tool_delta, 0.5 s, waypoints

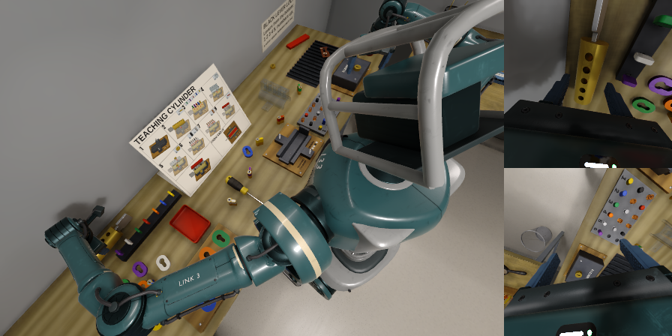R 379 598 718, -1 100 0, -99 -1 -10, 110. L -565 743 126, -29 96 2, 80 25 -55, 64. Base. Camera 823, -6 88 47, 100 7 0

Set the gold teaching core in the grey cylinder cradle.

R500500500 L497501556500499500500
